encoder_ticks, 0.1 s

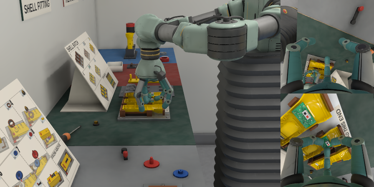R joints 74 12 -86 89 -140 110 101, 483 -1 38, -3 0 -100, -49 87 1, 22, tips 0 -19 132, 16 9 132, -17 9 132. L joints 85 53 -86 106 -129 110 69, 480 287 127, 0 0 -100, 62 78 0, 70, tips 0 44 147, 38 -21 147, -37 -21 147. Torso joints 359. Base. Camera 457 1388 519, 5 -95 -31, -100 -4 -3
2885,2188,1074,3058,450,3305,3194,22,0,-19,132,16,9,132,-17,9,132,3017,2650,1066,3257,581,3301,2833,70,0,44,147,38,-21,147,-37,-21,147,359,0,0,2048

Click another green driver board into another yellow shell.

2891,2190,1076,3063,453,3310,3194,24,0,-20,133,16,9,133,-18,10,133,3017,2650,1066,3257,581,3301,2833,70,0,44,147,37,-21,147,-38,-21,147,359,0,0,2048
